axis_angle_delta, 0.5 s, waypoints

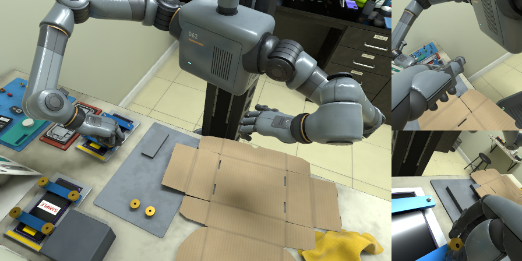R 504 -122 873, -2 -1 -100, -68 73 1, 17, tips 16 31 123, 25 63 124, 6 65 125, -13 42 57. L 297 287 1003, -20 -11 -97, -12 99 -9, 0, tips 67 -95 79, 27 -81 105, 6 -85 111, -16 -79 106. Camera 755 350 1516, -55 -33 -77, -57 82 5

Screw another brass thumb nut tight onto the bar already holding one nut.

right position: -0.1 0.3 0.0; rotation: -0.01 0.00 -1.00 64.1; gripper: 0.2; thumb: 0.0 0.4 -0.1; index: 0.0 -0.2 0.0; middle: 0.0 -0.2 -0.1; ring: 0.0 0.1 -0.1
left position: 0.0 0.0 0.0; rotation: 0.83 -0.56 -0.03 0.1; thumb: -0.1 0.0 0.0; index: 0.0 0.0 0.0; middle: 0.0 0.0 0.0; ring: 0.0 0.0 -0.1
